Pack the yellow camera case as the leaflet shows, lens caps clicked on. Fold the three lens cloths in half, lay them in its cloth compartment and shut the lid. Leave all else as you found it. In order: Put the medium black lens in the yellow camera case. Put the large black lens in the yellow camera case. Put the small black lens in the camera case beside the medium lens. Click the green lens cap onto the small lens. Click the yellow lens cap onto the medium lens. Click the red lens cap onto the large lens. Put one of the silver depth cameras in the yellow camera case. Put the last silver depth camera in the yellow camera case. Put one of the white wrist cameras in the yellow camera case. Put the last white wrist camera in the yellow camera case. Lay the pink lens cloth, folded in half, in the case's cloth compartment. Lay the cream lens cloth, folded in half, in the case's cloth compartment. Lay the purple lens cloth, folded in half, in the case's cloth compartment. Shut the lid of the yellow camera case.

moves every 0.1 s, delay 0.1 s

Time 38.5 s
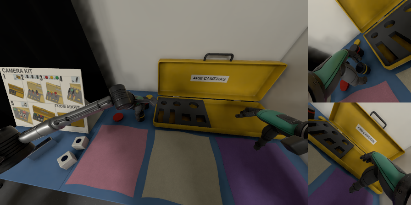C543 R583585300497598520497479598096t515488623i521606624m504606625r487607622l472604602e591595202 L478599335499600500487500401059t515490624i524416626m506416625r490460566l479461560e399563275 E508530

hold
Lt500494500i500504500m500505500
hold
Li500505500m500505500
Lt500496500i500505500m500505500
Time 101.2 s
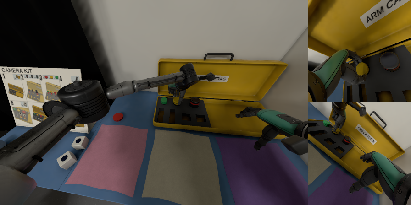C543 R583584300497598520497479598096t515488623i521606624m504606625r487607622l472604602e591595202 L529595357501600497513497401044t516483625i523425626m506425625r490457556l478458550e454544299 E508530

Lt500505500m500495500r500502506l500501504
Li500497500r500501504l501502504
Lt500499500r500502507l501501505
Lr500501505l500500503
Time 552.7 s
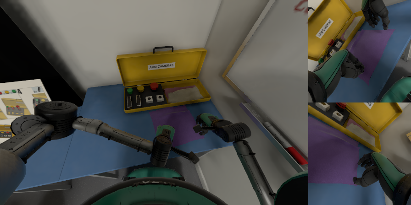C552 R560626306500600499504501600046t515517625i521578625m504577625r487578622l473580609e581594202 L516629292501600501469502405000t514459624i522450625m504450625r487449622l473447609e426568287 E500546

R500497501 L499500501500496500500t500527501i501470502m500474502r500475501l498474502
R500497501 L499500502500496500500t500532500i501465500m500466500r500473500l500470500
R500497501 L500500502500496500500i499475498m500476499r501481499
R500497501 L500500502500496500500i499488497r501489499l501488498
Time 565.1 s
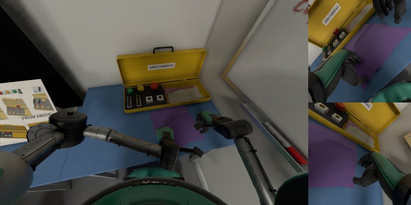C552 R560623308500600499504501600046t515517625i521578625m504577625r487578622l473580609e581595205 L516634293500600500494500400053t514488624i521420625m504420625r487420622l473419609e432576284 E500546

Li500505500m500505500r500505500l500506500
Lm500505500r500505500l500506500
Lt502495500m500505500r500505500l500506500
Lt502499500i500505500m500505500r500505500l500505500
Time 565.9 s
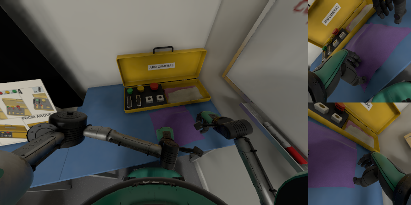C552 R560623308500600499504501600046t515517625i521578625m504577625r487578622l473580609e581595205 L516634293500600500494501400046t513488624i521421626m504433625r487433622l473434609e432576284 E500546

Lm500505500r500505500l500504500
Lm500505500r500505500l500504500
Lt502496501m501500500r500497500l500497500
Lt502484499i500507499m501503499l500494500
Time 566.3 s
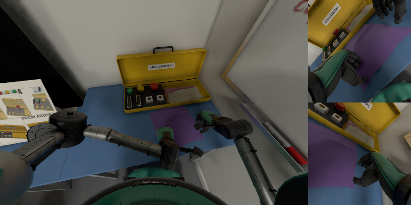C552 R560623308500600499504501600046t515517625i521578625m504577625r487578622l473580609e581595205 L516634293500600501494501400045t513489624i521422626m504435625r487439622l473438609e432576284 E500546

Lt503472496i500513498m501506498l500495500
Lt504464492i500518497m500509497r500499500
Lt505465491i500517497m500508497r500502500l500502500
Lt505466490i500512497m500507498r500504500l500504500
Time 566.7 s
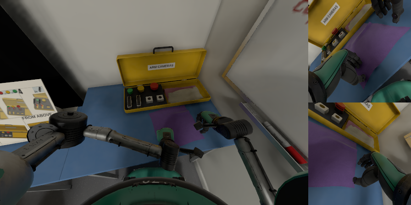C552 R560623308500600499504501600046t515517625i521578625m504577625r487578622l473580609e581595206 L516634291500600499494499400025t513478623i521435623m504442623r487434622l473432609e432576284 E500546

Lt504476492i500507498m500507499r500506500l500506500
Lt501491498i500505500m500507500r500506500l500507500
Li500504500m500505500r500506500l500506500
Lt498515507i500491504m500494503r500502500l500502500
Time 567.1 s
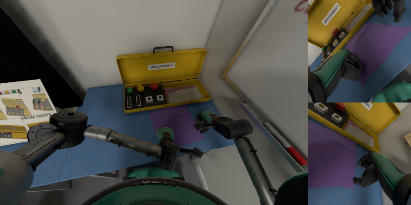C552 R560623308500600499504501600046t515517625i521578625m504577625r487578622l473580609e581595205 L516635293500600501494501400000t517453618i521444622m504450622r487441622l473440609e432576284 E500546

Lt498511507i500495504r500505500l500504500
Lt498508505m500493503r500505500l500504500
Li500497503
Lt499502503i500499502r500505500l500505500
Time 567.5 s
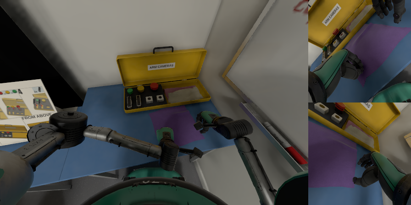C552 R560623308500600499504501600046t515517625i521578625m504577625r487578622l473580609e581595205 L516634293500600502494502400000t516457622i521444624m504445624r487446622l473444609e432576284 E500546

L500500500500500500500t499502502i501500501r500505500l500505500
Lt499501502i501501501r500505500l500505500
Lt499498501i500503501l500504500
hold
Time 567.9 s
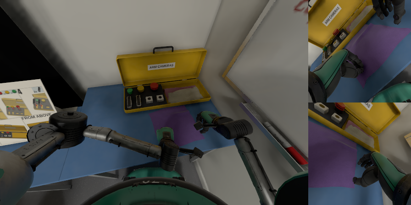C552 R560623308500600499504501600046t515517625i521578625m504577625r487578622l473580609e581595205 L516634292501600502494502400000t515458624i521445625m504443625r487452622l473449609e432576283 E500546

Lt500495500i500505500
L499501501i500507498
R500499501 L498496501i500508498
R500498501 L498492502t500498500i500505499m500498501r500498501l499499500
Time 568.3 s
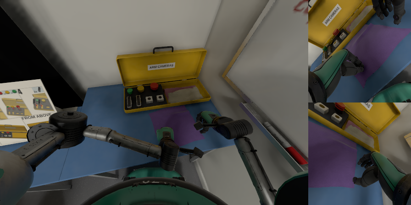C552 R560623308500600499504501600046t515517625i521578625m504577625r487578622l473580609e581595205 L516633292501600502494502400000t515457625i522447626m504443625r487453622l473451609e432576284 E500546

R500498501 Lt500512502i501490502m499487502r499485503l494486503
R500498501 L500498501t501527502i502468502m499476502r498469503l496466502
R500498501 L500500501t501537500i500462501m500466500r498457500l501463499
R500498501 L500499502500499500500t500535497i499465498r501469498l503471496
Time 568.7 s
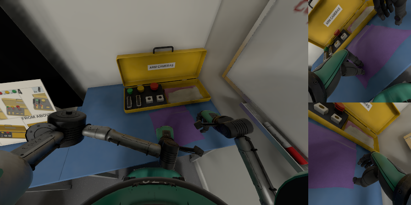C552 R560622308500600499504501600046t515517625i521578625m504577625r487578622l473580609e581595206 L516631293501600502494502400029t515473628i523433629m504426627r486432625l467429613e431575284 E500546

R500498501 Li498479496m500484498r502484498l502485496
R500498502 L500500501r502492498l502490497
L500500501t500504499i500494497m500498499l502494497
R500499501 L500500501i500497499
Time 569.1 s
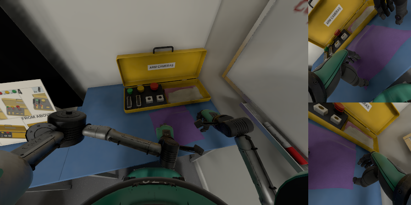C552 R560621309500600499504501600046t515517625i521578625m504577625r487578622l473580609e581596207 L516631294501600502495502400081t515501625i521406626m504404626r487407622l472406608e431575284 E500546

R500498501 L499500501
R500498501 L499500502499499501500l499497499
R499498501
R500498501 L500500501
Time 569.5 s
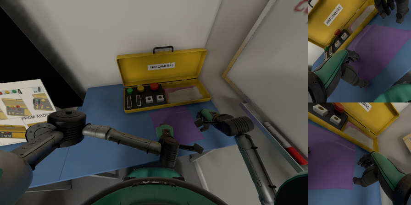C552 R560621309500600499504501600046t515517625i521578625m504577625r487578622l473580609e581596207 L516631294500600501496501400083t515502624i521404626m504404625r487404622l473405607e431575284 E500546

R500498501 L500500501
R500498501 L500500502
hold
L499499501500499500500
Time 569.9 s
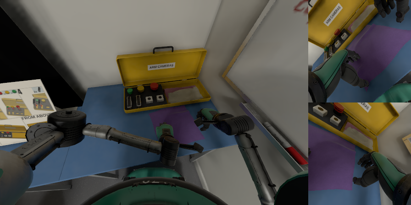C552 R560620310500600499504501600046t515517625i521578625m504577625r487578622l473580609e581596208 L516631295500600501496501400083t515502624i521404626m504404625r487404622l472403606e431575284 E500546

L499499501
L500500502
hold
L500500501
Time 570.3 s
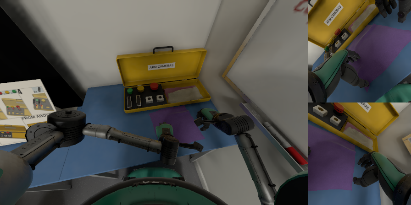C552 R560620310500600499504501600046t515517625i521578625m504577625r487578622l473580609e581596208 L515631296500600501497501400083t515502624i521404626m504404625r487404622l472403606e431575284 E500546

L500500501500499500500
L499500502
hold
L500500501
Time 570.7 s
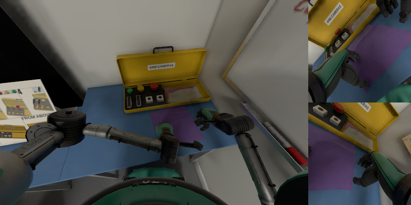C552 R560620310500600499504501600046t515517625i521578625m504577625r487578622l473580609e581596208 L515631296500600501498501400083t515502624i521404626m504404625r487404622l472403606e431575284 E500546

L500502501
L500504500
L500505499
L500505500
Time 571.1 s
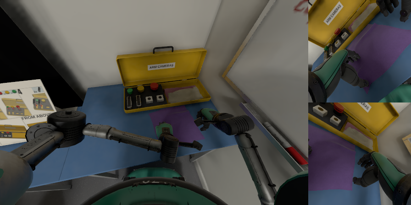C552 R560620310500600499504501600046t515517625i521578625m504577625r487578622l473580609e581596208 L515633296500600501498501400083t515502624i521404626m504404625r487404622l472403606e431575284 E500546

L500505500
L500505500
L500505500
L499507500
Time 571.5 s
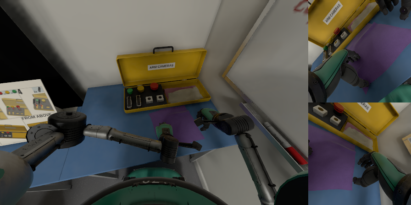C552 R560620310500600499504501600046t515517625i521578625m504577625r487578622l473580609e581596208 L515634297500600501498501400083t514503624i521404626m504404625r487404622l472403606e431576284 E500546

L499507499t501499500e501499501
hold
Li500500499
Lm501500501
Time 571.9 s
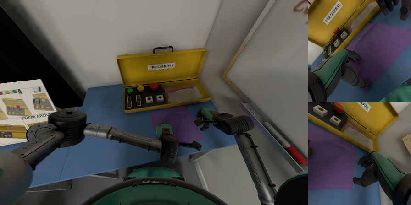C552 R560620310500600499504501600046t515517625i521578625m504577625r487578622l473580609e581596208 L516634297500600501498501400084t514503624i521404626m504404625r487404622l472403606e432575284 E500546

hold
Lt502498501
Lt501494501i500505501m500505501r500503500l500503501
Lt501489500i500511500m500510500r500509500l500508503
L499508499t501487500i500513500m500513500r500511500l500509503
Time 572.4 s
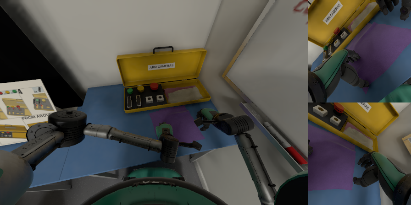C552 R560620310500600499504501600046t515517625i521578625m504577625r487578622l473580609e581596208 L516634297500600501498501400082t514503624i521407625m504405625r487406622l472405607e432575284 E500546

Lt501494501i500512500m500501501r500511500l500510502
Lt501493501i500502501m501501501r500503500l500503500
Lt502475500i500510500m501506500
Lt503458496i500518499m501511500
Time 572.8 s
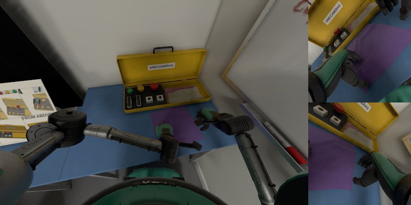C552 R560620310500600499504501600046t515517625i521578625m504577625r487578622l473580609e581596209 L516634297500600501498501400077t514502624i521413626m504407625r487416622l472415609e432575284 E500546

Lt504449492i500524497m501514499
Lt505451490i500524497m500513499r500503500l500503500
Lt505457486i499522495m500514498r500508500l500508500
Lt500515503i500491502m499506501r500510500l500509500
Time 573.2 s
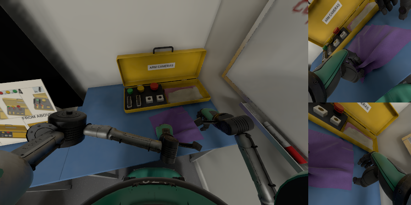C552 R560620310500600499504501600046t515517625i521578625m504577625r487578622l473580609e581596209 L516634297500600501498501400013t517458618i521436623m505422623r487417622l472415609e432576284 E500546

Lt497533509i500481503m499499503r500504500l500503500
Lt498538508i501477503m499497503
Lt499522503i501478502m499497503
Lt499521502i501484501m499497502
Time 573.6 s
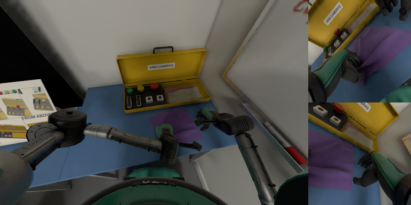C552 R560620310500600499504501600046t515517625i521578625m504577625r487578622l473580609e581596209 L516634297500600502498502400033t516472623i521423625m504424625r487423622l472420609e432575284 E500546

L500500501500500500500t499522501
Lt499523501i500497500m500495501
Lt499518500i500507500m500495501
Li499510500
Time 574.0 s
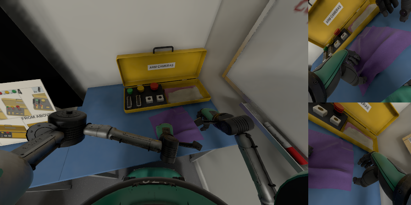C552 R560620310500600499504501600046t515517625i521578625m504577625r487578622l473580609e581596208 L516634297500600502498502400058t515491624i522412626m504422626r487422622l472420609e432575284 E500546

Lt500504500
Lt501499501m500498500
Lt501496501i500502500
L500501499t501493501
L499502497t501492500m500500499
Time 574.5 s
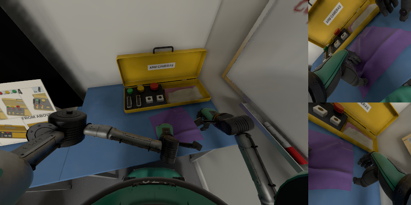C552 R560620310500600499504501600046t515517625i521578625m504577625r487578622l473580609e581596208 L516634297500600502498502400060t514496625i521422626m504420626r487422622l472420609e432575284 E500546

L499503495500501500500t501490500m500502499
L499503496t501490500
L499503496500501501500t501490500
L499503497500501501500t501490499
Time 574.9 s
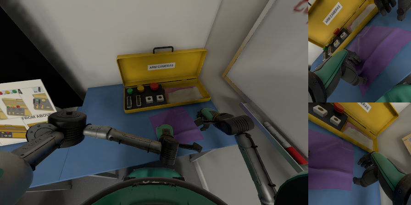C552 R560620310500600499504501600046t515517625i521578625m504577625r487578622l473580609e581596208 L516634296500600501497501400053t514490625i521422626m504421625r487422622l472420609e431576284 E500546

L499503497t501491499
L499503497501501500500t501492499
L499503496501502500500
L499503496
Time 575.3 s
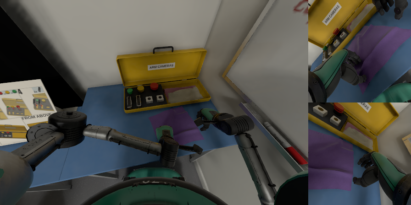C552 R560620310500600499504501600046t515517625i521578625m504577625r487578622l473580609e581596208 L516634294500600501495501400048t515484624i521421626m504422625r487422622l472420609e431576284 E500546

L499502497i500502499
L499502497500501500500
L499502497t500499500
L499502498t500501501
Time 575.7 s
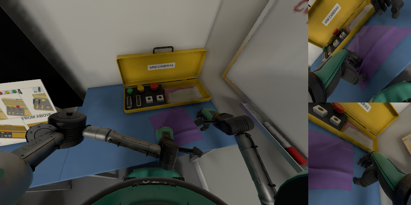C552 R560620310500600499504501600046t515517625i521578625m504577625r487578622l473580609e581596208 L516634292500600501494501400042t516479624i521423625m504422625r487422622l472420609e431576283 E500546

Lt500503501m500501500
Lt499504501
Lt499506501i500499501
Lt499507501
Lt499508501
Lt499509501
Lt499509501
Lt499510501
Lt498511501
